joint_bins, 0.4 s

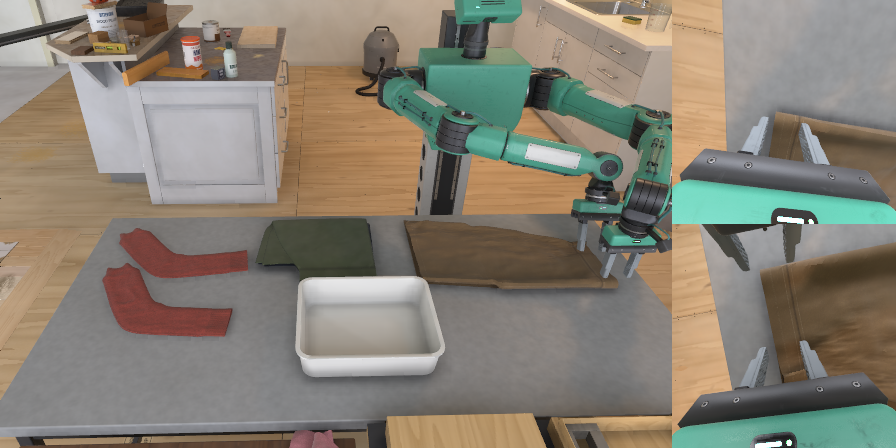R joints 92 -15 -98 61 -105 80 -102, 641 218 39, 34 -3 -94, 0 -100 3, 46. L joints 92 25 -94 58 93 -89 -147, 766 219 55, -1 0 -100, 0 -100 0, 46. Torso joints 507. Base. Camera 1707 -474 815, -83 2 -55, 2 100 1

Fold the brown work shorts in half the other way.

126 122 123 123 128 133 127 106 126 136 130 142 128 132 135 106 128 128 128 128
